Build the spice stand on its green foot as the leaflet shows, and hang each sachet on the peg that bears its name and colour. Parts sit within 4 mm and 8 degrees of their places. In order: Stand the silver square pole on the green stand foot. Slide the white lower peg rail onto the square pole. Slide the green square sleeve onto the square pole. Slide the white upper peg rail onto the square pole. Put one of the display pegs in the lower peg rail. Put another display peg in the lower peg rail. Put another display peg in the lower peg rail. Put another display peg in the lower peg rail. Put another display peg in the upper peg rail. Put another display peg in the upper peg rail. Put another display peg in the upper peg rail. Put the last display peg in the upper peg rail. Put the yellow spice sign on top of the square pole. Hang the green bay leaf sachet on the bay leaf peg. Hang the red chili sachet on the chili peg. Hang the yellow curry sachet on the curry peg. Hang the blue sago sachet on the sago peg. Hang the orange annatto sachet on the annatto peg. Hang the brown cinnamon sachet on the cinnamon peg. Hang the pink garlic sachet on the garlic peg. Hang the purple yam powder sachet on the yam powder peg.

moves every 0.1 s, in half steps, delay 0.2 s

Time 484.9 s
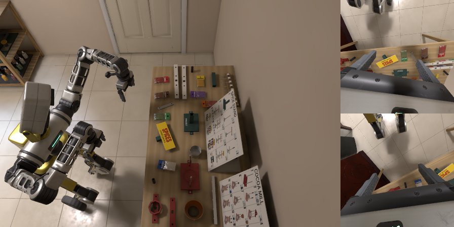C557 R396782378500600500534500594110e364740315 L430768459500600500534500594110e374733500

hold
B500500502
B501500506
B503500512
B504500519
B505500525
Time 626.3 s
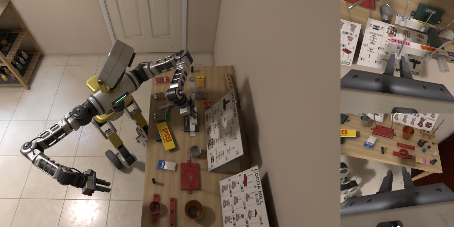C557 R413798334575566495525466409026e313776377 L523775422550587499501500600015e509739493

L501512499
L500508500
hold
hold
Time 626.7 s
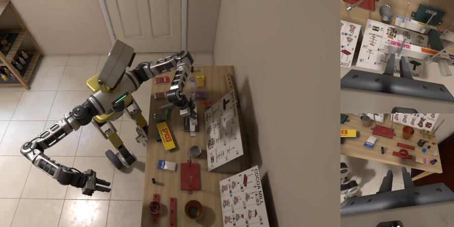C557 R413798334575566495525466409026e313776377 L523777422550587499501500600015e510740493

hold
L499504501500502500500
L497508500
L497510500
L497510500
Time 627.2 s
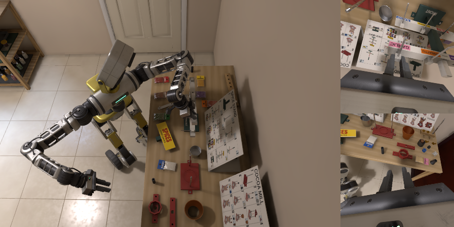C557 R413798334575566495525466409026e313776377 L522778422550587499502501600015e510740493

L497508500500502500500
L497506500
hold
L500502500500500500511
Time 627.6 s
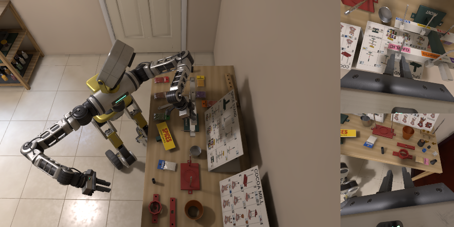C557 R413798334575566495525466409026e313776377 L522780422550587498503500600015e511741493

hold
hold
hold
hold
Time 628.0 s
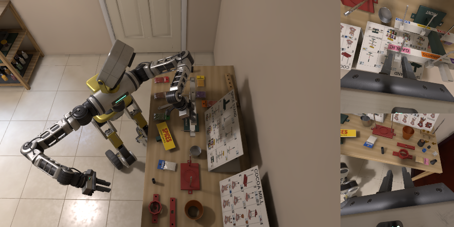C557 R413798334575566495525466409026e313776377 L522780422550587498503500600026e511741493

hold
L494490500
L487478501
L483468503e487480498
L486466505e483472503
L504478516e488476517
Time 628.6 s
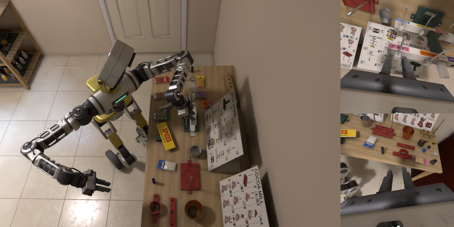C557 R413798334575566495525466409026e313776377 L520776423550587498503500600026e509739493

L529492527500500503500e501494533
L555508542e515514547
L572518550500498503500e522528554
L579522555500498506500e521532555
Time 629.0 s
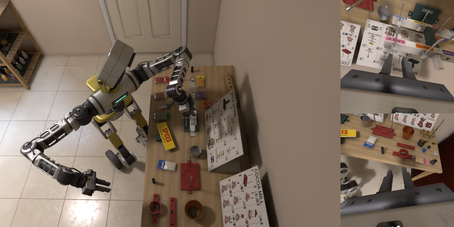C557 R413798334575566495525466409026e313776377 L525774428549587498503500600026e509737500

L581520558500498506500e516532554
L583512559500498506500e512528550
L584504558500498506500
L584496558501498504500
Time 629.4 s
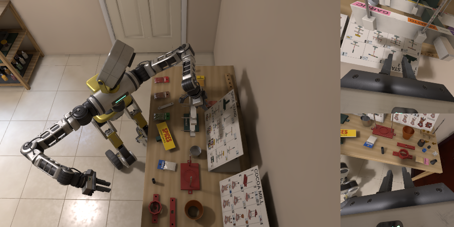C557 R413798334575566495525466409026e313776377 L543778441545589499501501600026e513744512

L584490558500498503500
L581486558499496504500
L581484558500496506500e498502510
L581488558501498504500e500500503
